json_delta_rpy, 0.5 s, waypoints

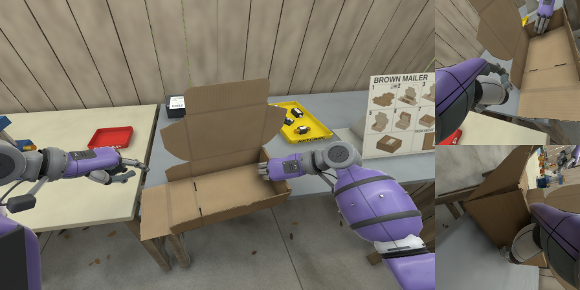R 590 -16 807, 54 32 -78, -51 86 -1, 5, tips 16 40 123, 21 59 124, 4 61 124, -12 61 121. L 354 345 900, 16 -8 -98, -89 42 -17, 0, tips 32 -78 95, 29 -110 121, 6 -41 64, -10 -37 58. Base. Head 19 42. Camera 178 27 1274, 70 24 -67, 33 -95 0

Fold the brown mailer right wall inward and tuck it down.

{"right": {"position": {"x": -16.3, "y": -10.3, "z": 0.5}, "rotation": {"roll": 0.4, "pitch": -0.4, "yaw": -4.5}, "grip": 0.00, "thumb": {"thumb_x": 1.1, "thumb_y": 14.4, "thumb_z": -5.7}, "index": {"index_x": -0.3, "index_y": -8.7, "index_z": -2.9}, "middle": {"middle_x": 0.0, "middle_y": -1.4, "middle_z": -0.4}, "ring": {"ring_x": 0.4, "ring_y": -3.0, "ring_z": -1.3}}, "left": {"position": {"x": 0.3, "y": 0.2, "z": -0.4}, "thumb": {"thumb_x": -0.1, "thumb_y": 0.0, "thumb_z": 0.0}, "index": {"index_x": 0.3, "index_y": -0.6, "index_z": 0.3}, "middle": {"middle_x": 0.0, "middle_y": 0.8, "middle_z": 0.0}, "ring": {"ring_x": 0.0, "ring_y": 0.0, "ring_z": -0.1}}}
